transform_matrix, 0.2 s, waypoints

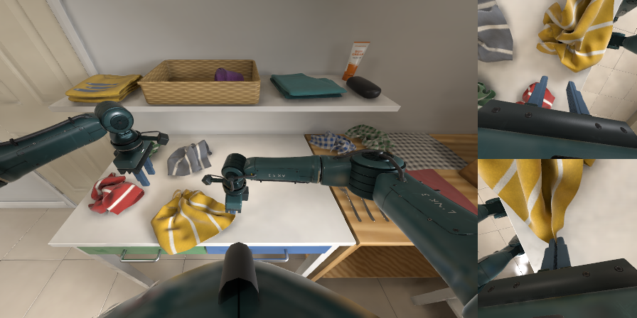R 424 20 874, 0 5 -100, 100 0 0, 2. L 462 284 1002, 1 0 -100, -100 -2 -1, 37. Base. Head 0 43. Camera 112 0 1404, 73 0 -68, 0 -100 0
right matrix: 0.003 1.000 0.000 0.424 0.999 -0.003 0.050 0.020 0.050 0.000 -0.999 0.874; gripper: 0.002
left matrix: 0.015 -1.000 0.005 0.462 -1.000 -0.015 -0.001 0.284 0.001 -0.005 -1.000 1.002; gripper: 0.037
base: 0.000 0.000 0.000
head: 0.000 0.750

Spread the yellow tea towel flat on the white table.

right matrix: 0.003 1.000 0.002 0.423 0.999 -0.003 0.033 -0.011 0.033 0.002 -0.999 0.878; gripper: 0.001
left matrix: 0.015 -1.000 0.005 0.464 -1.000 -0.015 -0.001 0.268 0.001 -0.005 -1.000 1.000
head: 0.002 0.748
